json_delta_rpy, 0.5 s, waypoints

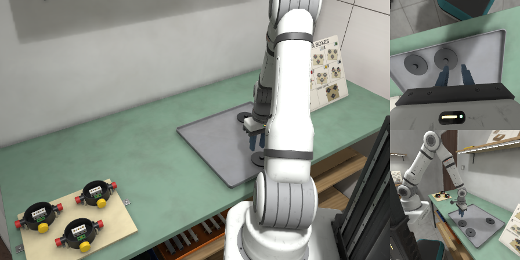R 73 -441 88, 1 0 -100, 86 51 0, 30. Base. Camera 189 457 824, 10 -79 -60, -99 -12 0

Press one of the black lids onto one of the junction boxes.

{"arm": {"position": {"x": -28.3, "y": -17.2, "z": -30.6}, "rotation": {"roll": 0.0, "pitch": 0.4, "yaw": -0.6}}, "base": {"forward": -0.2, "left": -0.1, "turn_left": 0.0}}
